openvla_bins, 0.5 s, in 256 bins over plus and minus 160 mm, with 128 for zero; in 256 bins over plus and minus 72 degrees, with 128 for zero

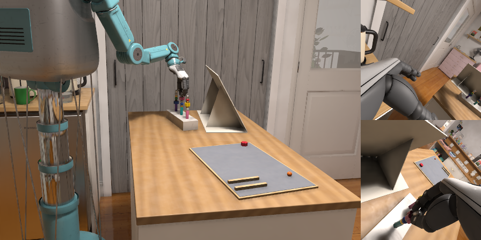R 8 -131 1627, -2 96 27, 49 25 -83, 6, tips 15 36 124, 24 56 125, 7 57 125. L -680 -326 1745, 84 47 -26, -36 12 -93, 96, tips 15 12 123, 21 -106 124, 4 -106 125. Base. Camera 463, 2 -96 -27

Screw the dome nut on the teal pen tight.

128 128 128 127 155 136 0 127 126 128 128 128 128 128 128 128 128 128 128 128 128 128 255 128 128 128 128 128 128 128 128 128 128 128 128
